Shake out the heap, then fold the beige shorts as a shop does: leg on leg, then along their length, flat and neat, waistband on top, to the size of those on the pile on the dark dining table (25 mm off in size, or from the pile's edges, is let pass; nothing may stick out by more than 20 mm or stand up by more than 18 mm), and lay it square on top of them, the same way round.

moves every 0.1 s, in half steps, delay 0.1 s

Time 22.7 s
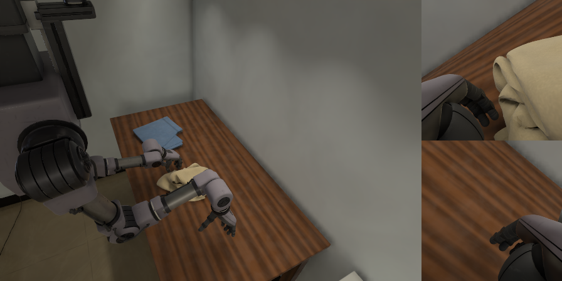C540 R512715376458588479579547539096t515488623i526606624m505606625r484606622l460602603e438675353 L460744478500600500425500434040t515481625i523426625m505425625r487426622l466425610e377677417

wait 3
L500506500
L500510500
L500510500
L500510500
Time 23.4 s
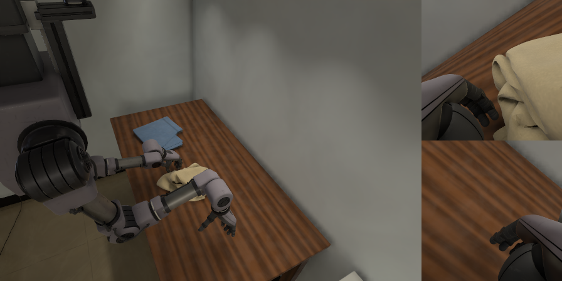C540 R512715376458588479579547539096t515488623i526606624m505606625r484606622l460602603e438675353 L460745478500600500425500434040t515481625i523426625m505425625r487426622l466425610e377677418

L500512500
L500512500
L500510500
L500510500
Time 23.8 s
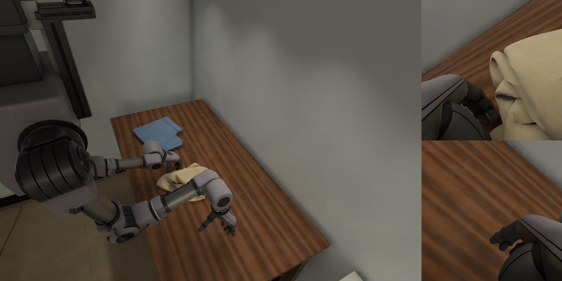C540 R512715376458588479579547539096t515488623i526606624m505606625r484606622l460602603e438675353 L460747479500600500425500434040t515481625i523426625m505425625r487426622l466425610e378677419

L500510500
L500510500
L500512500
L500512500
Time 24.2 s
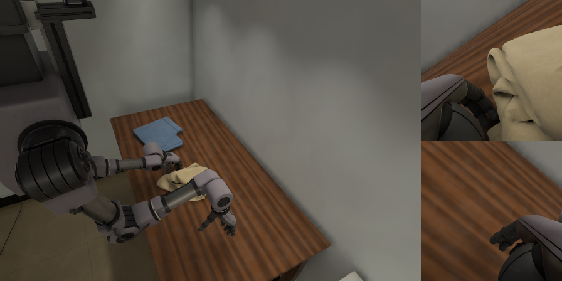C540 R512715376458588479579547539096t515488623i526606624m505606625r484606622l460602603e438675353 L460749479500600500425500434040t515481625i523426625m505425625r487426622l466425610e378677419

L500510500
L500510500
L500512500
L499498498t501499500
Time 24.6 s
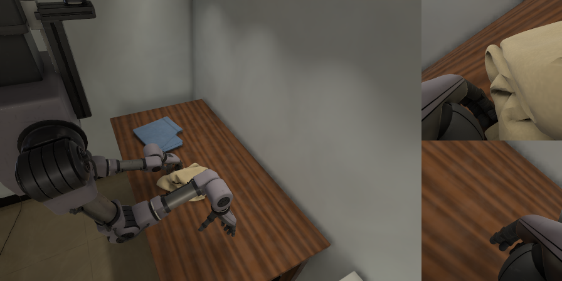C540 R512715376458588479579547539096t515488623i526606624m505606625r484606622l460602603e438675353 L460751479500600500425500434040t514481624i523426625m505425625r487426622l466425610e379677420

hold
hold
hold
hold
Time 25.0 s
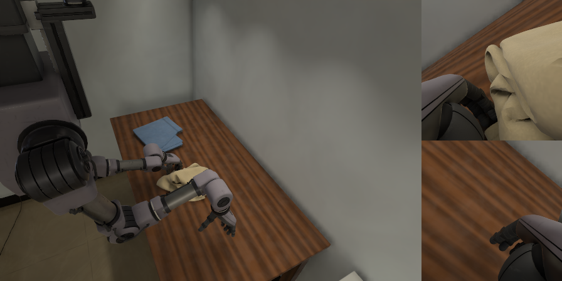C540 R512715376458588479579547539096t515488623i526606624m505606625r484606622l460602603e438675353 L460751479500600500425500434039t515480624i523426625m505425625r487426622l466425610e379677420

hold
L498502501
L500504500
L500504500
hold
L499504498
hold
Lt500498500i500503500m500503500r500502500l500502500
Lt500495499i500502500m500501500r500505500l501505500
L500506500t500499500i500501500r500501500l500500499
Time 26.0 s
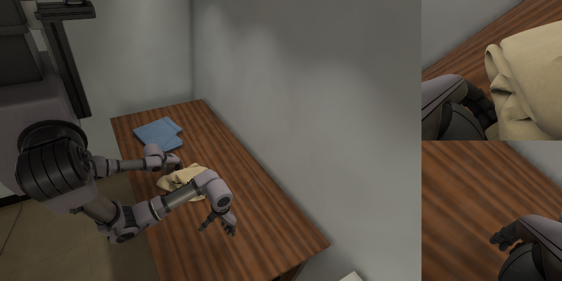C540 R512715376458588479579547539096t515488623i526606624m505606625r484606622l460602603e438675353 L460751479500600500425500434038t515480624i523427625m505427625r487427622l466426610e379677420

L500504500t501497500i500501500m500501500r500502500l500502500
Lt501489498i500505499m500503499r500504500l501504500
Lt500498500i500502500m500502500r500502500l501503500
Lt500497500i500501500r500502500l500502500
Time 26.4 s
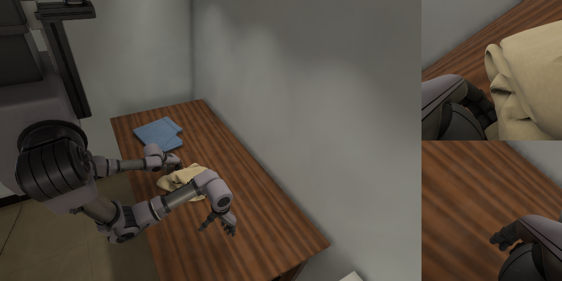C540 R512715376458588479579547539096t515488623i526606624m505606625r484606622l460602603e438675353 L460751479500600500425499434030t515475624i523430625m505429625r487431622l467430609e379677420

Lt501489498i500506499m500503500r500503500l501503500
Lt502479494i499511497m500506498
L499504498r500503500l501503500
L500504500t502485495i499509498m500506499r500504500l501503500
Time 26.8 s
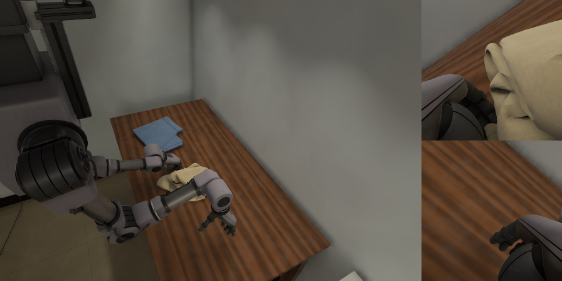C540 R512715376458588479579547539096t515488623i526606624m505606625r484606622l460602603e438675353 L460751479500600500425500434017t515466622i522436624m505432624r487433622l468433609e379677420

Lt501494499i500505500l501503500
L501502502t500500501i500502500m500503500r500503500l501503500
L500504500t499503502i500501500m500502500r500504500l501504500
Lt499505503i500500501
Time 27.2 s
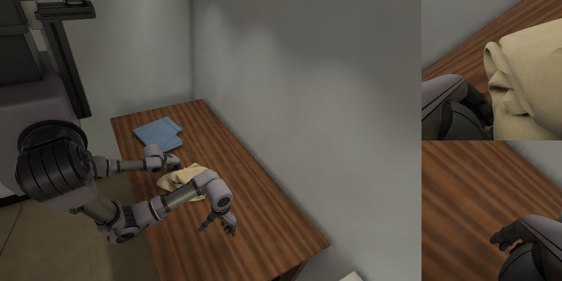C540 R512715376458588479579547539096t515488623i526606624m505606625r484606622l460602603e438675353 L460752479500600500425500434004t517457620i522441623m505436624r488439622l469438609e379677420

Lt499507503i500499501m500501501
L497506499t499507503r500502500l500502500
Lt499507502r500502500
hold
L496506498t499508502i500498500r500498500l500498500
Li500498501r500497500l499497500
Lt499502501i500501500r500501500l500501500
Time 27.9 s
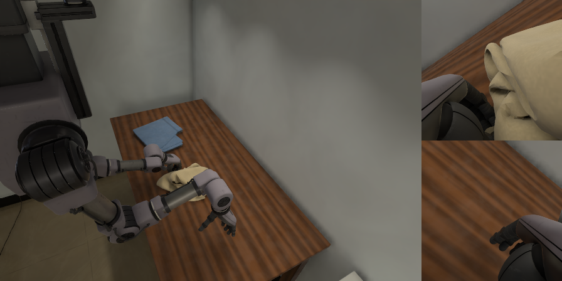C540 R512715376458588479579547539096t515488623i526606624m505606625r484606622l460602603e438675353 L461752479500600500425500434009t516461622i522438624m505437625r488441622l469440609e379677420

Lt500497500i500504499m500502499r500502500
Lt500492498i500506498m500503499
Lt501486495i499508497m500505498
Lt502481492i499511496m500506498
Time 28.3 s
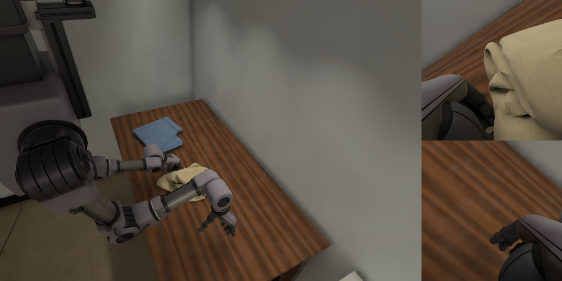C540 R512715376458588479579547539096t515488623i526606624m505606625r484606622l460602603e438675353 L460752479500600500425500434003t516458621i521442624m505439624r488442622l469441609e379677420

Lt502480490i499512495m500507497r500501500
Lt502480490i499513495l500501500
Lm500507498
Lr500501500l500501500
Lt503480490i499514495r500501500l500501500
Lm500507497r500502500l500501500
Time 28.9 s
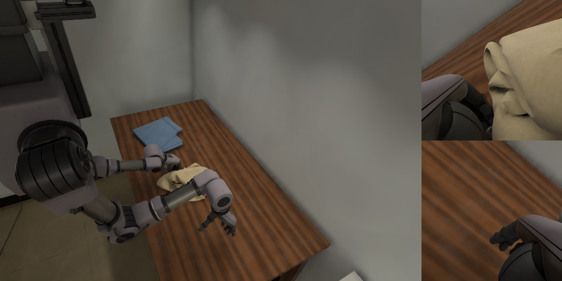C540 R512715376458588479579547539096t515488623i526606624m505606625r484606622l460602603e438675353 L460752479500600500425500434000t516454620i521442624m505441624r488444622l470443609e379677420

Li499515495l500501500
L499506498t503479489m500508497l500501500
Lr500501500l500501500
Li499515494l500501500
Lm500508497r500501500l500501500
Lt503478489l500501500
hold
L499498498500500500500i499516494
L497494499r500501500l500501500
L498486501t503478488m500509496
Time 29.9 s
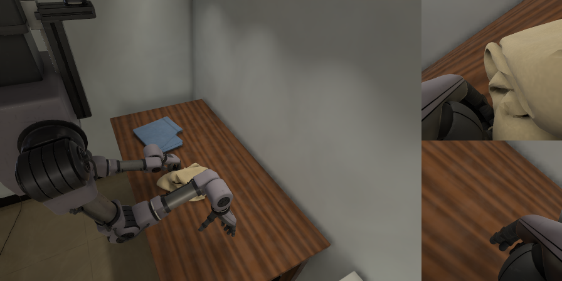C540 R512715376458588479579547539096t515488623i526606624m505606625r484606622l460602603e438675353 L460751479500600500425500434000t516454621i521442625m505442625r489446622l470445609e378677420

L498472504
L500460504i499517493
L502456503500502500500
L505452504502504499500
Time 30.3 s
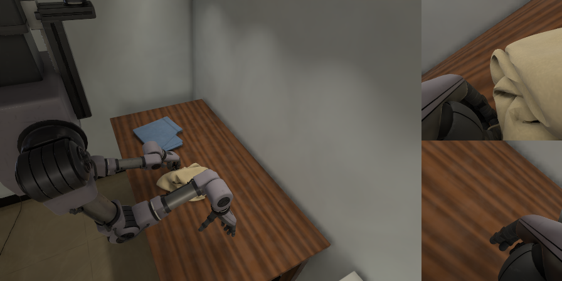C540 R512715376458588479579547539096t515488623i526606624m505606625r484606622l460602603e438675353 L460745479501600500425501434000t516454621i521442625m505442625r489447622l470446609e377677419

L507452503502504499500
L506452501502504496500
L506454501502506496500
L507454500503506498500
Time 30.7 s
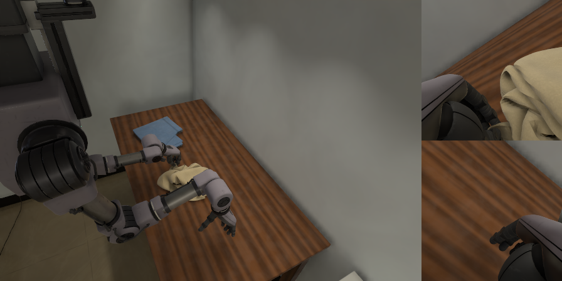C540 R512715376458588479579547539096t515488623i526606624m505606625r484606622l460602603e438675353 L461736480502600502423503436000t516454621i521442625m505442625r489447622l470446609e376677417

L511454502503504498500
L513454501502504496500
L513454501502506496500
L512454500502506496500
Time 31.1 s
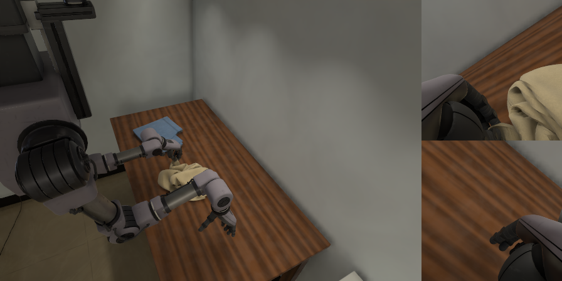C540 R512715376458588479579547539096t515488623i526606624m505606625r484606622l460602603e438675353 L464725480505600504420506440000t516454621i521442625m505442625r489447622l470446609e378676415

L513454499501506497500
L516454499501506497500
L519454500502506496500
L518460498
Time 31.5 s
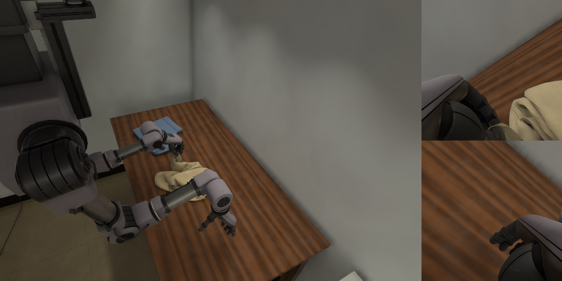C540 R512715376458588479579547539096t515488623i526606624m505606625r484606622l460602603e438675353 L467715480508600505418509444000t516454621i521442625m505442625r489447622l470446609e381676415

L511474498502502499500
L504490500
hold
hold
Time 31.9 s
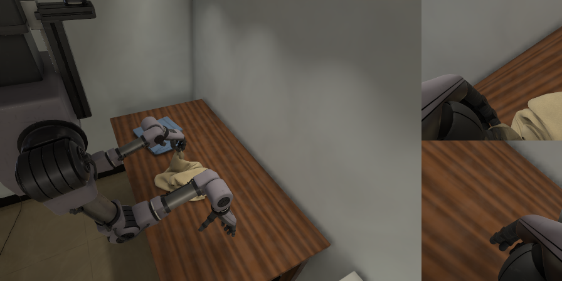C540 R512715376458588479579547539096t515488623i526606624m505606625r484606622l460602603e438675353 L469710480508599506417510445000t516454621i521442625m505442625r489447622l470446609e383676414

hold
hold
hold
L502500499
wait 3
R500498500503500501500t500503501i500497501m500497500r500497500l500498501 L502494499500504500500
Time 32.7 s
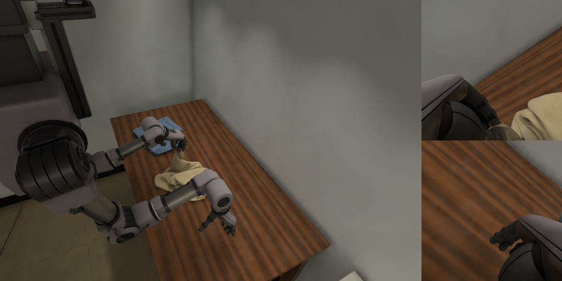C540 R512715376458588479579547539096t515488623i526606624m505606625r484606622l460602603e438675353 L469710480509599506417510445000t516454621i521442625m505442625r489447622l470446609e383676414

Rt500506501i499494501m500493500r501493500l501495502 L504488500500508500500
R501498502506502501500t500509501i499491501m500490500r501491500l501493503 L507482500501512497500
R499496503508502502500t500510500i499490500m500489500r501490500l501494503 L507476500501514497500
R501494502511504502500t500511500i499490500m500489500r501490500l501495503 L509470499500518500500
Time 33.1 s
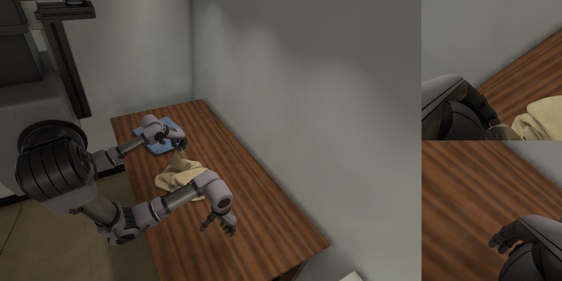C540 R512714376457589483579546540087t515496624i525597626m505598625r485598622l462596606e439675352 L470707479510599506414511451000t516454621i521442625m505443625r489447622l470446609e383676415

R503494501514504503500t500511500i499490500m500489500r501489500l501493503 L513464499499520498500
R504492502515504502500t500509501i500496500m500497500r501494500l502493502 L516458499501524497500
R501492502518504503500t500502500i500501500m500499500r500499500l500501500 L519452500501528497500
R501492502518504503500t500501500i500499500m500498500r500499500l500501500 L519452497501530497500
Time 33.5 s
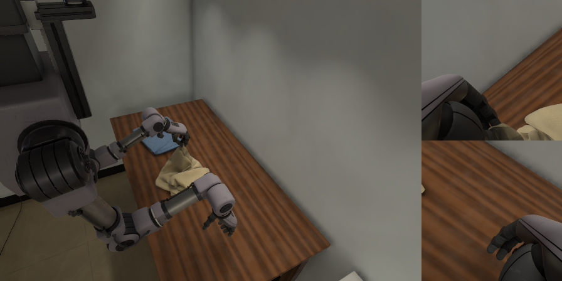C540 R512713377455589493579543543065t515508625i524587626m505588625r486587622l463588609e440676347 L473699479512599504407513465000t516454621i521442625m505443625r489447622l470446609e385677420

R501492502519504504500t500507500i500496500l500499500 L522450498501530497500
R502490503519504504500t501519499i499489500m500494500r500498500l501494501 L524448497501526497500t503477488
R502490503518506503500t500499500i500500499m500499500 L524446497500522496500
R502490503518506503500i500502500l500499500 L523448495498518497500
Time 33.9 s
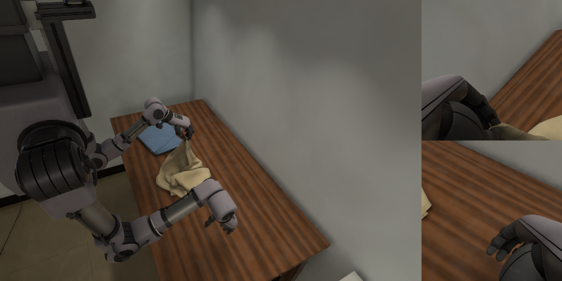C540 R512710378453588508580538546049t516519624i524581626m505584625r486586622l464583611e441677338 L479687478515599502402515487000t516454621i521442625m505443625r489447622l470446609e391677430

R501492502519504504500l499503499 L525448494498514497500r500501500l500501500
R503492501519504504500 L529446493498512494500
R503492501518506503500 L529446493500514493500m500509496
R500494504518506503500 L527446494498514494500
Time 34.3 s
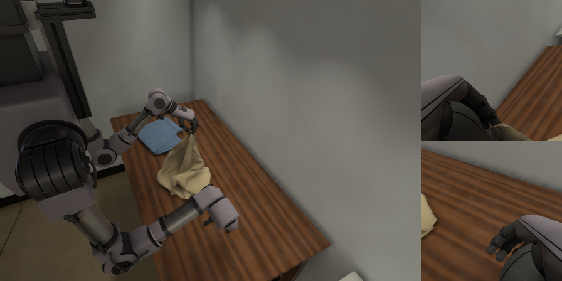C540 R513708379451585521581534548063t515508625i524586626m505585625r486586622l465582611e442677330 L484676476519598500402519497000t516453621i521442625m505443625r489448622l471446609e399675435

R500494504519504504500 L529444493498512494500
R504492502519504504500 L531446492500512496500
R503492501518504503500 L531448490500512496500
R501492502518506503500 L532446491498514494500
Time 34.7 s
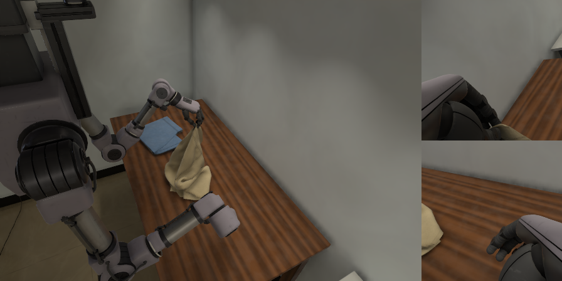C540 R513707380450580533581530550063t515508625i524586626m505585625r486586622l465582611e443676324 L490666475522598498403522505000t516453621i521442625m505443625r489448622l471447609e406673438

R501492502518506503500 L531446492498514494500
R502492503519504504500 L530444491500512493500
R502492503519504504500 L529444489500512493500
R501494502519506504500 L529444489500512496500
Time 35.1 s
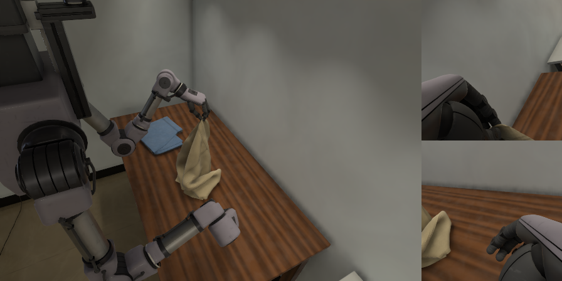C540 R513705381449574545582525551063t515508625i524586626m505585625r486586622l465582611e443675316 L497654473526596495405527515000t517453621i521442625m505443625r489448622l471447609e416669442

R501494502517506504500 L529446489500514496500
R502494503517504504500 L527444487498514494500i499518493
R502494503518504503500 L525444487498512494500
R502494503518506503500 L523444488498508494500
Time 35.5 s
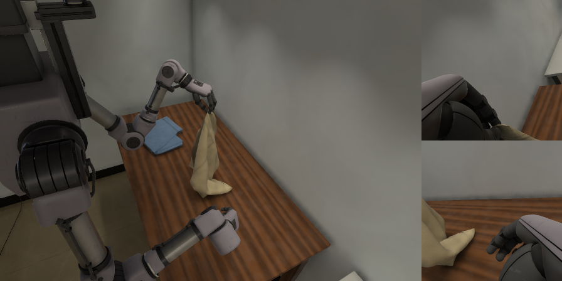C540 R513703382449565557583520551063t515508625i524586626m505585625r486586622l465582611e443673308 L503641470529595492408531525000t517453621i521442625m505443625r489448622l471447609e427661446

R501492502518506503500 L522444486497506492500
R500492504519504504500 L522444486497506492500
R500494504519504504500 L522446486497504492500
R502494503518504503500 L522444486497504492500
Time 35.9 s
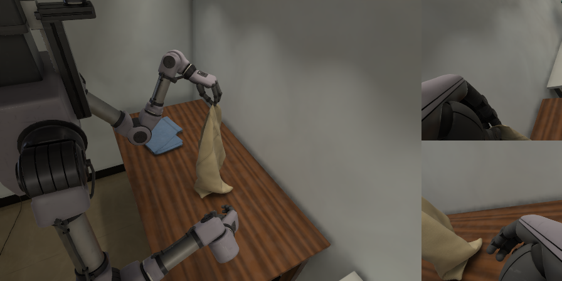C540 R514701383450556566585516551063t515508625i524586626m505585625r486586622l465582611e443672304 L508631467533594489411535528000t517453621i521442625m505443625r489448622l471447609e433657446

R501494502518506503500 L521444484497504492500
R502494503518506503500 L521444484497504492500
R500494504519504504500 L521444484497504492500
R500494504519504504500 L521444484497504492500
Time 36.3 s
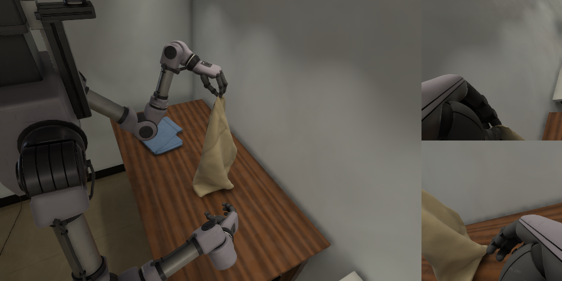C540 R514700384452546575586510550063t515508625i524586626m505585625r486586622l465582611e442671301 L512619463538591487413540530000t517453621i521442625m505443625r489448622l471447609e440650446

R500494504518504503500 L521444484497504492500
R501494502517504504500 L518444484497506492500
R502494503518504505500 L520444483497506492500
R500494504518506503500 L518444484497504492500
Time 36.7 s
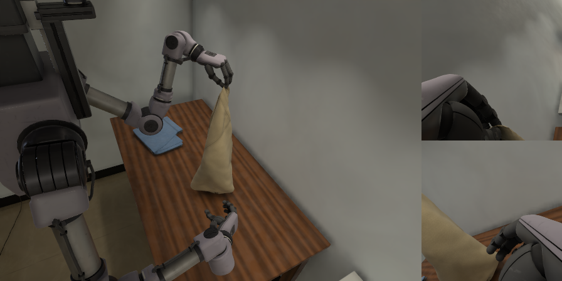C540 R514698386453532582588506548063t515508625i524586626m505585625r486586622l465582611e443670298 L518605459543589483417546532000t517453621i521442625m505443625r489448622l471447609e447641447

R500494504518504503500 L517446482497504492500
R499496503517504504500 L515450483497504492500
R502494503514504503500 L515458486497502492500
R499496503511504502500 L511466488498502494500
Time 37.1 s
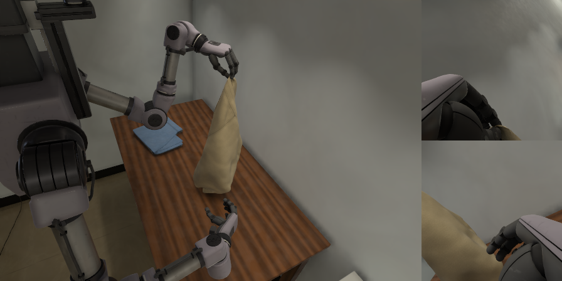C540 R514696387455522587589502546063t515508625i524586626m505585625r486586622l465582611e443670298 L521596456546586480420550533000t517453621i521442625m505443625r489448622l471447609e451636446

R501498502508502502500 L508470490500502496500
R501498502507502500500 L506476491498502497500
R501496502506500501500 L504482495
L501490497
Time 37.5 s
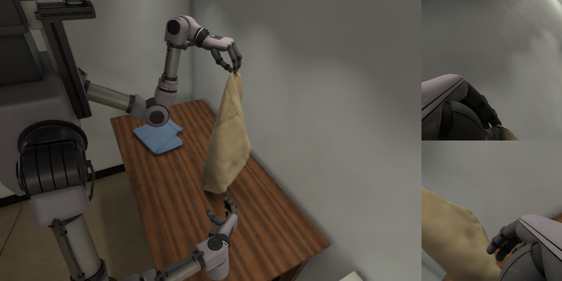C540 R514695387456516589590500544063t515508625i524586626m505585625r486586622l465582611e443670298 L523590454549585479422553534000t517453621i521442625m505443625r489448622l471447609e453632446

hold
hold
hold
hold
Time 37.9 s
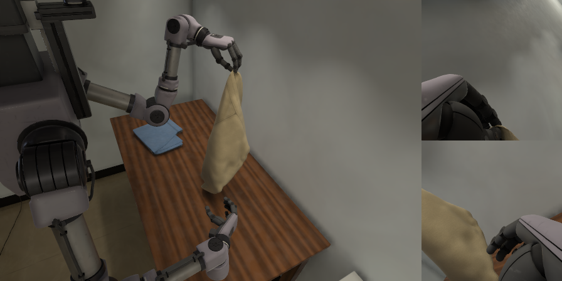C540 R514695387456515588589500545063t515508625i524586626m505585625r486586622l465582611e443670298 L523590454549585479422553534000t517453621i521442625m505443625r489448622l471447609e454631446

hold
hold
hold
hold
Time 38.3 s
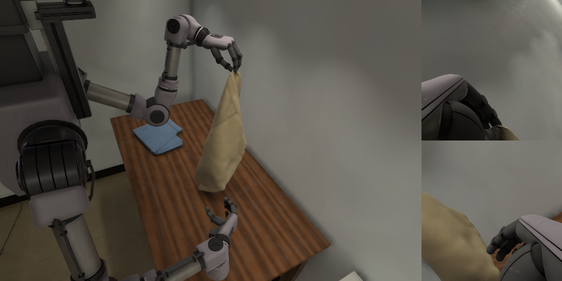C540 R514695387456515588589500545063t515508625i524586626m505585625r486586622l465582611e443670298 L523590454549585479422553534000t517453621i521442625m505443625r489448622l471447609e454631446

hold
hold
hold
hold
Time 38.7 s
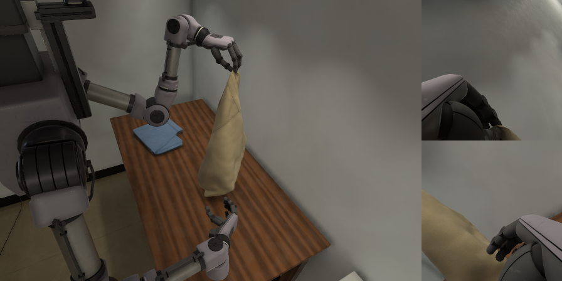C540 R514695387456515588589500545063t515508625i524586626m505585625r486586622l465582611e443670298 L523590454549585479422553534000t517453621i521442625m505443624r489448622l471447609e454631446

hold
hold
hold
hold
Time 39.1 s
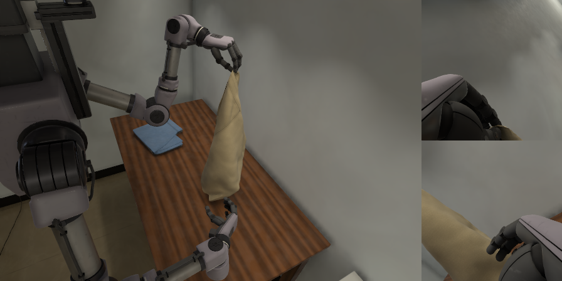C540 R514695387456515588589500545063t515508625i524586626m505585625r486586622l465582611e443670298 L523590454549585479422553534000t517453621i521442625m505443624r489448622l471447609e454631446

hold
hold
hold
hold
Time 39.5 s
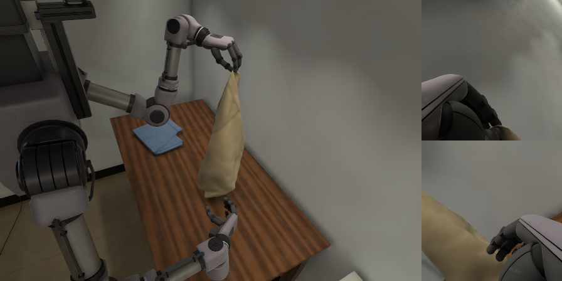C540 R514695387456515588589500545063t515508625i524586626m505585625r486586622l465582611e443670298 L523590454549585479422553534000t517453621i521442625m505443624r489448622l471447609e454631446

hold
hold
hold
hold
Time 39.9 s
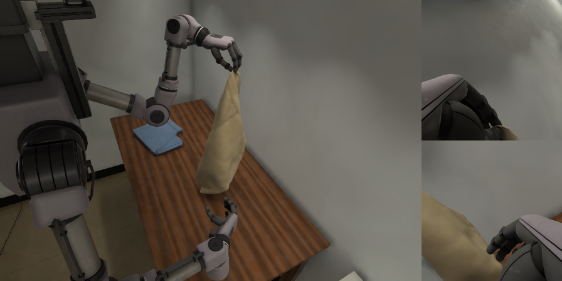C540 R514695387456515588589500545063t515508625i524586626m505585625r486586622l465582611e443670298 L523590454549585479422553534000t517453621i521442625m505443625r489448622l471447609e454631446

hold
hold
hold
hold
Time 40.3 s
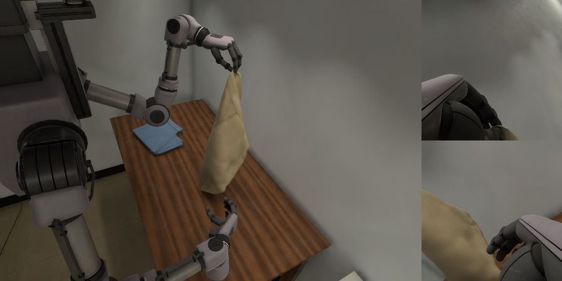C540 R514695387456515588589500545063t515508625i524586626m505585625r486586622l465582611e443670298 L523590454549585479422553534000t517453621i521442625m505443625r489448622l471447609e454631446

hold
hold
hold
hold
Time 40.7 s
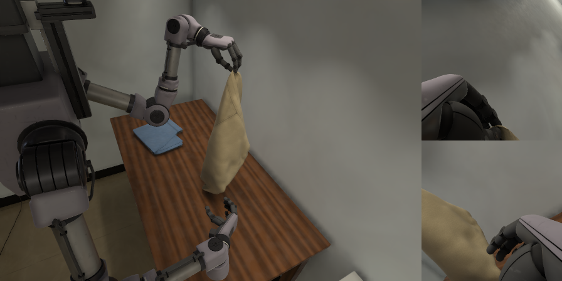C540 R514695387456515588589500545063t515508625i524586626m505585625r486586622l465582611e443670298 L523590454549585479422553534000t517453621i521442625m505443625r489448622l471447609e454631446

hold
hold
hold
hold
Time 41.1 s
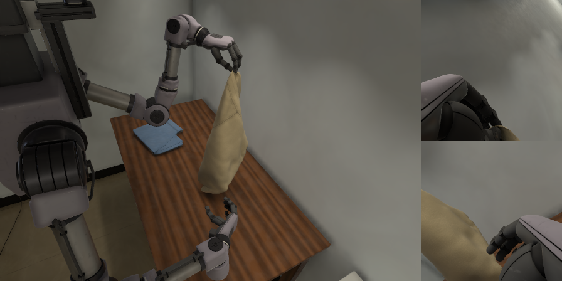C540 R514695387456515588589500545063t515508625i524586626m505585625r486586622l465582611e443670298 L523590454549585479422553534000t517453621i521442625m505443625r489448622l471447609e454631446

hold
hold
hold
hold
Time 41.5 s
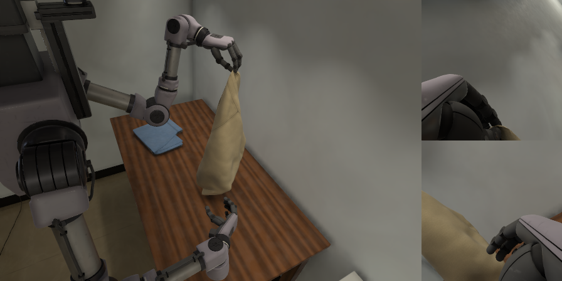C540 R514695387456515588589500545063t515508625i524586626m505585625r486586622l465582611e443670298 L523590454549585479422553534000t517453621i521442625m505443624r489448622l471447609e454631446

hold
hold
hold
hold
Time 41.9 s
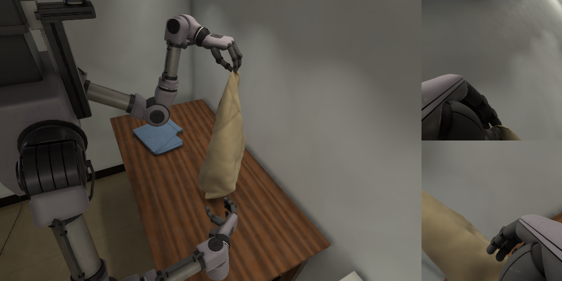C540 R514695387456515588589500545063t515508625i524586626m505585625r486586622l465582611e443670298 L523590454549585479422553534000t517453621i521442625m505443624r489448622l471447609e454631446

hold
hold
hold
hold
